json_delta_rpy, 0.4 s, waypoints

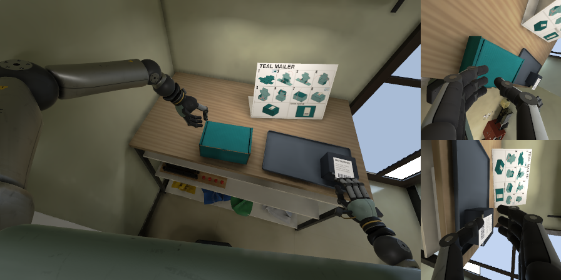R 431 -472 959, 94 12 -31, 31 3 95, 25, tips 0 -22 145, 23 21 147, 0 21 147, -23 20 147. L 652 97 1031, 13 -52 -84, 19 -82 54, 10, tips 0 15 145, 23 -13 146, 0 -13 147, -23 -13 146. Base. Head 6 54. Camera 127 5 1620, 58 6 -82, 10 -99 0

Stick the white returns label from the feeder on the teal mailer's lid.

{"right": {"position": {"x": -19.8, "y": -39.3, "z": -18.5}, "rotation": {"roll": -0.2, "pitch": 0.0, "yaw": -8.1}, "grip": 0.21, "thumb": {"thumb_x": 0.0, "thumb_y": -1.3, "thumb_z": 0.6}, "index": {"index_x": 0.0, "index_y": 1.1, "index_z": 0.2}, "middle": {"middle_x": 0.0, "middle_y": 0.0, "middle_z": 0.1}, "ring": {"ring_x": 0.0, "ring_y": 0.2, "ring_z": 0.4}}, "left": {"position": {"x": 12.9, "y": 2.9, "z": -9.3}, "rotation": {"roll": -0.4, "pitch": -0.5, "yaw": -2.5}, "thumb": {"thumb_x": 0.0, "thumb_y": 0.9, "thumb_z": 0.1}, "index": {"index_x": 0.0, "index_y": -0.1, "index_z": 0.0}, "middle": {"middle_x": 0.0, "middle_y": -0.6, "middle_z": -0.6}, "ring": {"ring_x": 0.0, "ring_y": 0.6, "ring_z": 0.0}}, "base": {"forward": 0.1, "left": 0.1, "turn_left": 0.0}, "head": {"pan": -0.2, "tilt": -0.1}}
